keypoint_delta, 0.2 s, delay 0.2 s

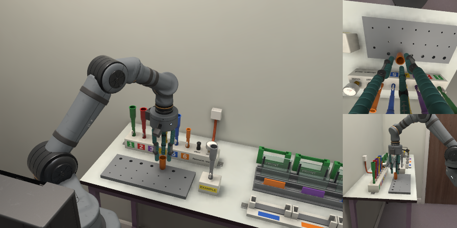R -15 744 970, -1 100 0, -87 -1 -48, 37. Base. Camera 1641, 1 50 87, 100 -2 0

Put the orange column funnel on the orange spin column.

R500521500479501488519501510
